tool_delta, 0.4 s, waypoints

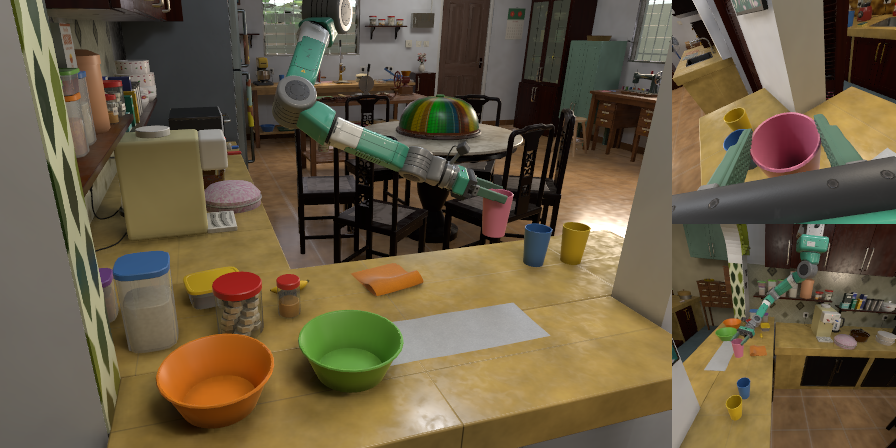R 413 383 1180, 94 30 -16, -17 0 -99, 68. Base. Camera 1467, 0 37 93, 100 0 0

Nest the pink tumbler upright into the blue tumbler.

R538378615500500500493 B500500500
